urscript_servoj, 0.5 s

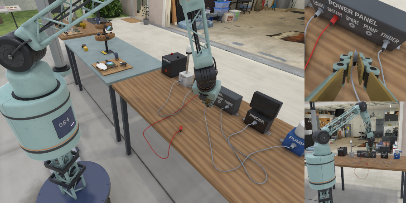R joints -22 57 106 -83 -28 33, 768 468 84, 12 56 -82, 97 -23 -1, 11. Torso joints 248. Base. Camera 775 -515 742, -28 77 -57, 94 35 0
servoj([-0.3818, 0.9862, 1.8482, -1.4548, -0.4957, 0.5784])
rq_move(239)
set_torso([0.248])
set_base([0.000, 0.000, 0.0000])

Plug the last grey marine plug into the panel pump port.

servoj([-0.4887, 1.0063, 1.8446, -0.8879, -0.3788, 0.4127])
rq_move(255)
set_base([0.000, 0.000, 0.0002])
